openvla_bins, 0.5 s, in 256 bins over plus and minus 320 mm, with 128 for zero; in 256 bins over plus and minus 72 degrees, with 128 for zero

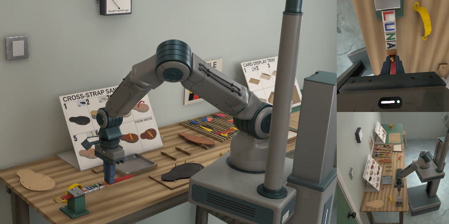R -201 228 1682, -4 95 32, -67 -26 70, 12. Base. Camera 837, 4 -95 -32

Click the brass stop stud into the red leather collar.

128 126 127 128 128 128 83 128 128 128
